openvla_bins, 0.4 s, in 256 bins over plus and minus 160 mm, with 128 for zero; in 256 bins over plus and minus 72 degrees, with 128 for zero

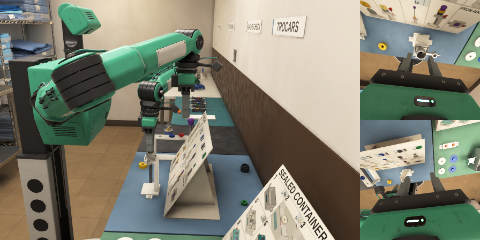R 17 -28 898, -2 95 30, -3 30 -95, 55. L -111 96 1092, -3 95 31, -4 31 -95, 44. Base. Camera 623, 2 -95 -31

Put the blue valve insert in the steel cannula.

128 128 128 128 128 128 128 143 100 179 128 140 132 103 128 128 128
